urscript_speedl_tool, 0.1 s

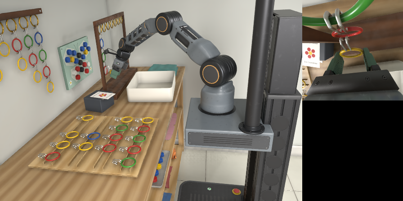R -239 442 1415, -46 88 8, 16 0 99, 54. Base. Camera 580, -3 40 91, 100 7 0

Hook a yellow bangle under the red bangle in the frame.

speedl(in_tool([0.010, 0.006, 0.088, 0.00, 0.00, 0.00]), a=5)
rq_move(119)
set_base([0.000, 0.000, 0.00])
